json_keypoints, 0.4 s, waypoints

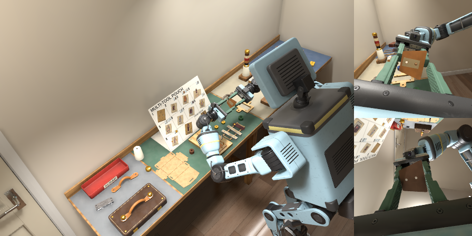R 536 -19 1009, 3 100 0, -94 2 -33, 48. L 538 16 1008, -5 -100 1, -95 4 -32, 58. Base. Camera -365 1059 2213, 59 -43 -68, -66 -74 -11
{"right": {"points": [533.2, -139.4, 1009.1, 568.5, -20.2, 1020.1, 504.1, -18.6, 997.2]}, "left": {"points": [543.5, 136.3, 1007.3, 500.7, 18.2, 995.9, 574.7, 14.8, 1020.6]}, "base": [0.0, 0.0, 0.000]}

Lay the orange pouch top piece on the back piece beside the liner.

{"right": {"points": [533.0, -139.3, 1009.3, 565.6, -20.0, 1019.2, 506.7, -18.6, 998.3]}, "left": {"points": [543.6, 130.0, 1005.0, 501.0, 11.7, 993.4, 575.0, 8.4, 1018.2]}, "base": [0.1, -0.1, 0.000]}
